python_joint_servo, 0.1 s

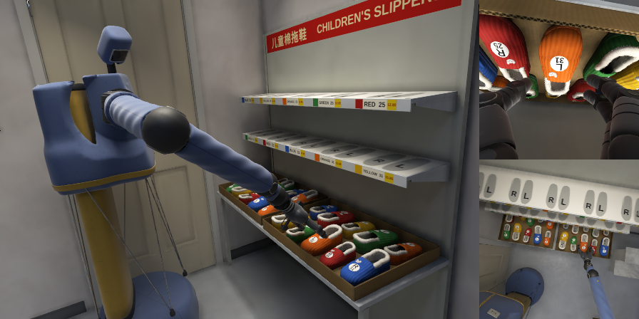R joints 82 79 -119 105 -12 -16 2, 747 -568 110, 65 13 -75, -20 98 1, 94, tips 0 -59 177, 15 57 178, -15 57 178. Torso joints 667. Base. Camera 171 -1548 729, 27 93 -26, 95 -31 -9
arm.servo_j([1.430, 1.372, -2.082, 1.830, -0.207, -0.274, 0.031])
arm.gripper.move(0.094)
arm.move_thumb(0.000, -0.059, 0.177)
arm.move_index(0.015, 0.057, 0.178)
arm.move_middle(-0.015, 0.057, 0.178)
torso.move(0.667)
base.move(0.000, 0.000, 0.000)

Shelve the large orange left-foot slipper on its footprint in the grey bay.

arm.servo_j([1.415, 1.362, -2.083, 1.817, -0.190, -0.270, 0.027])
arm.gripper.move(0.089)
arm.move_thumb(0.000, -0.058, 0.177)
arm.move_index(0.015, 0.056, 0.178)
arm.move_middle(-0.015, 0.056, 0.178)
